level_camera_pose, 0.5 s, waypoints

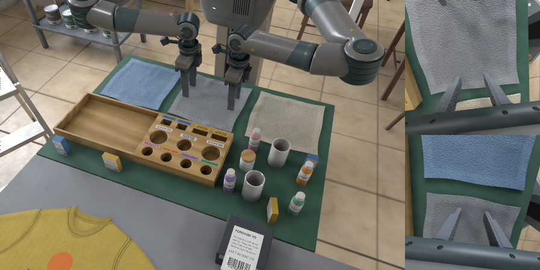R -36 786 914, 0 100 0, 38 0 93, 56. L 130 785 846, 0 100 1, 38 -1 92, 56. Camera 1579, 1 76 65, 100 -2 0
R491697479500600500538500593056 L533696461500600501538499592056

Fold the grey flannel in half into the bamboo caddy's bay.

R491701478 L533701461
